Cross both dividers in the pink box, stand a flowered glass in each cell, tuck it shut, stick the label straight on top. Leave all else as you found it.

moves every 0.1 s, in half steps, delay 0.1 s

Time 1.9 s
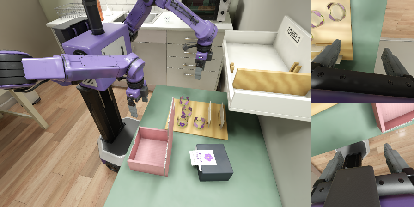C543 R475626378500600500462500408094e406547337 L552617433500600500539500592094e492533484

hold
L498502498498500500500
L492508488492498504500
L481516472482496510500
L467526451470492517500
L451532429455488525500
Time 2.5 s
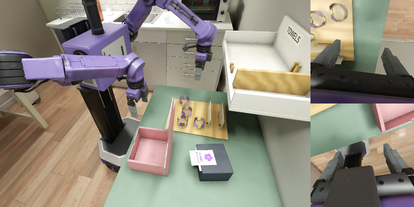C543 R475626378500600500462500408094e406547337 L551618431499600497538504592094e493533485

L436532407441480533500
L428520389429472539500
L427498375419460544500
L435472373415448550500
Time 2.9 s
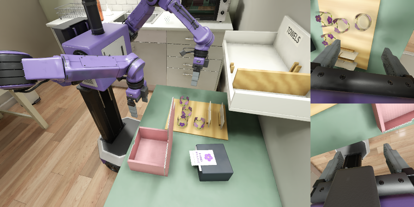C543 R475626378500600500462500408094e406547337 L543623419486594470527533590094e498535490

L451442379413436554500
L476418398415424558500
L505402428423414562500
L531398465433406565500
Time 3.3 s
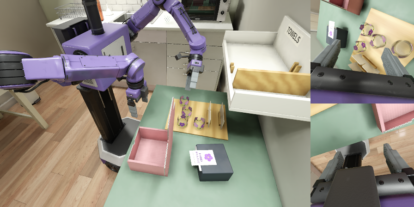C543 R475626378500600500462500408094e406547337 L534617400480566428489572569094e507541503

L552406505447402569500
L563424543461402573500
L564446577478408574500e515592638
L552468605490416576500e499586634
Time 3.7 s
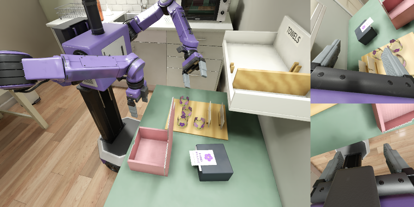C543 R475626378500600500462500408094e406547337 L540603396505536407438575525094e514552523

L535492625502426576500e485582630
L513510636512436574500e474578621
L491522640517448570500e464572611
L471528639521458564500e456560601
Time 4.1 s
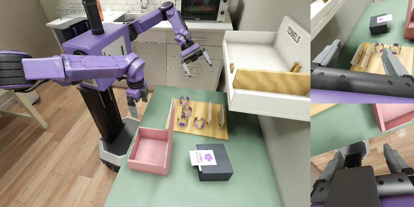C543 R475625378500600500462500408094e406547337 L547599414530540413411544490094e513565543

L455532631523468558500e452552591
L446530619523476552500e453544573
L444528603523484544500e455532563
L448522585521488536500e463526547
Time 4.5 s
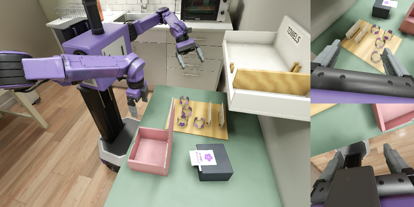C543 R475625378500600500462500408094e406547337 L541603434530558424405516474094e506574557

L455518565517492528500
L467512545512496520500
L481508524506498512500
hold
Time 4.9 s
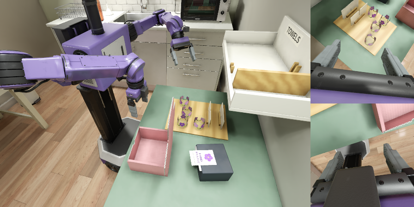C543 R475626378500600500462500408094e406547337 L534606446524569432405502469094e500578564

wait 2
L500500500
R500498500 L500502500
Re496506502 L500508500e500510500
Re494512502 L500516500e500518500
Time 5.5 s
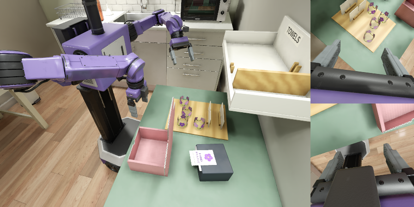C543 R475626378500600500462500408094e406547337 L532607447522571433405500469094e500578565

Re490518504 L500524500e500528500
R500498500e488524506 L500532500e500534500
Re488530508 L500540500e500542500
Re486534508 L500546500e500548500
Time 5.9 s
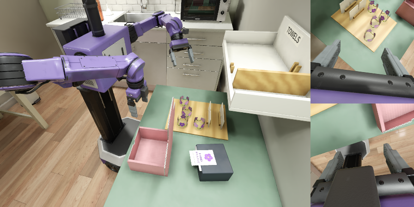C543 R475625378500600500462500408094e405549337 L532610447522571433405500469094e500581565

Re486538510 L500552500e500552500
Re486540510 L500556500e500556500
Re486540512 L500558500e500556500
Re486542512 L500556500e500558500
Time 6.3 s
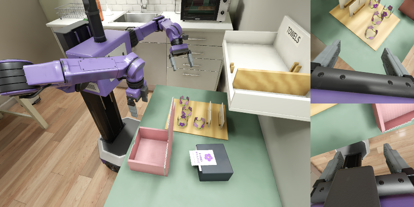C543 R475625378500600500462500408094e402554338 L532618447522571433405500469094e500589565

Re488542512 L500554500e500556500
Re490538512 L500552500e500554500
R500500500e492534510 L500546500e500548500
Re492528510 L500540500e500542500
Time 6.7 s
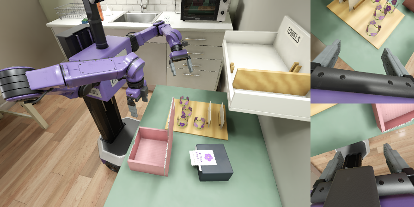C543 R475625378500600500462500408094e400561340 L533626447522571433405500469094e500597565

R500502500e494524508 L500532500e500532500
R500502500e496516506 L500524500e500524500
hold
hold
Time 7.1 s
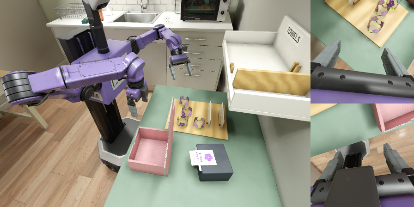C543 R475625378500600500462500408094e399565342 L533632447522571433405500469094e500603565

hold
hold
hold
B500500494
B500500481
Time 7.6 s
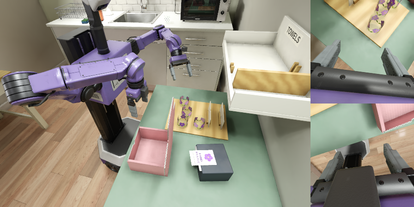C543 R475625378500600500462500408094e399565342 L533633447522571433405500469094e500604565

B500500465
R498500498 L498500496 B500500451
B500500440
R496500498 B500500430
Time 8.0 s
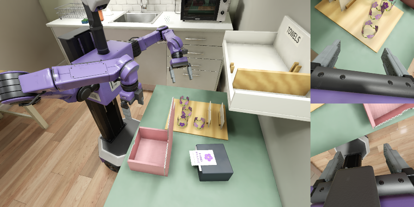C543 R468625373500600500454500411094e389565343 L531633437516570431403500477094e508604557

L498500498 B500500424
B500500422
B500500423
B500500426
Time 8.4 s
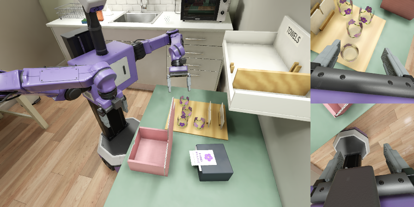C543 R447625363500600500437500423094e365565350 L523633412501571429400500498094e526604534

B500500432
B500500442
B500500454
R502500500 L502500502 B500500468
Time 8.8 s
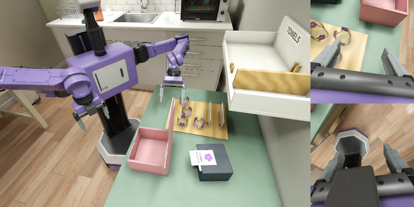C543 R427626358500600500423500436094e343565361 L511633391488571430402500517094e538604510

B500500483
R504500500 B505500495
R504500502 L502500504 B518500500
B533500501
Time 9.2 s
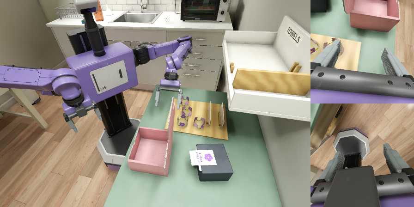C543 R421625357500600500419500441094e338565365 L506632385483571431403500523094e541604502

B540500500
B535500500
L500500500 B519500500
hold
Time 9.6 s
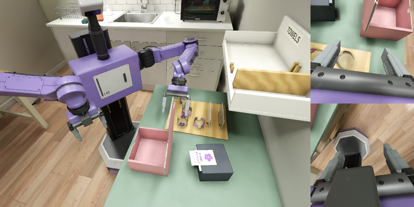C543 R430626344500600500419500441094e346565354 L515633373483571431403500523094e549604491

hold
hold
hold
hold
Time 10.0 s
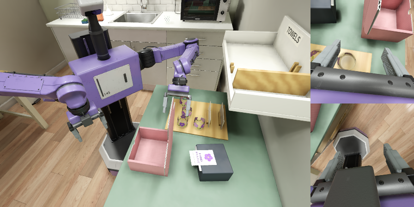C543 R430625345500600500419500441094e347565353 L515632373484570431403500523094e549604490

hold
R498498502
hold
hold
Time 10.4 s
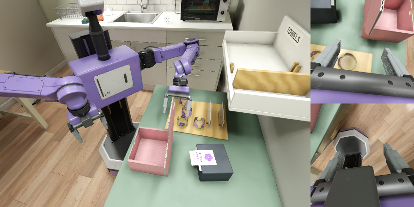C543 R430625344500600500419500441094e347565353 L515633373483570431403500523094e549604490

hold
hold
L538506505494500502460
L578514508490500504460
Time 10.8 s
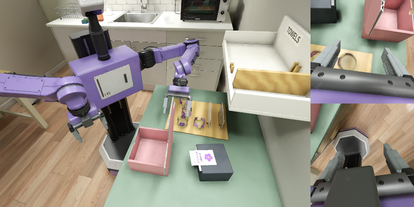C543 R430625344500600500419500441094e347565353 L516633373483570431403500523094e549604490

L616516508484500504460
L630514507480500504462
L636510505478500504500
L636508503478500504500
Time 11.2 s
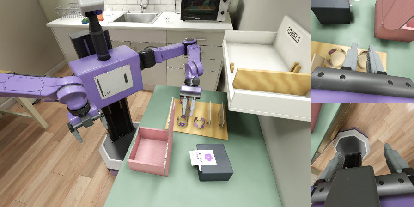C543 R430625344500600500419500441094e347565353 L532635374481564426403500524024e547607497

L638506505478500504500
L632504505480500504500
L598504506484498502500
L558502503
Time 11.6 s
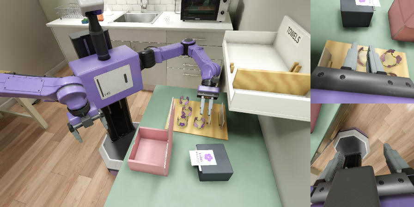C543 R430626344500600500419500441094e347565353 L552636375480555419403500524024e546609501

hold
hold
L502500500500500500500
hold
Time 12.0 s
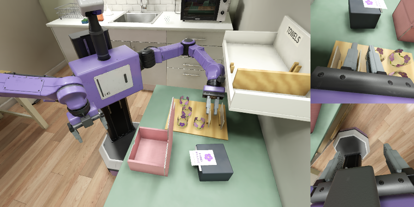C543 R430626344500600500419500441094e347565353 L557636375480553417403500524024e546609501

hold
hold
L500512508508500498500
L502524516516500496500
L504536524522500494500
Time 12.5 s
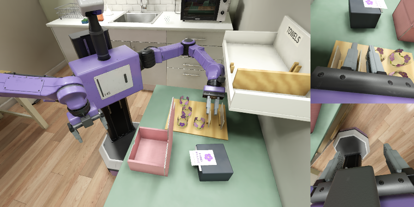C543 R430626344500600500419500441094e347565353 L557636375480553418403500524024e546609501

L507538526524500494500
L504530522518500496500
L504520514
hold
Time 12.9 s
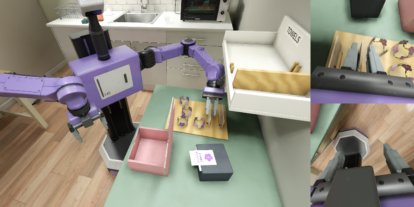C543 R430626344500600500419500441094e347565353 L558642379482563424403500524024e546609501

hold
hold
L500500500500500500476
hold
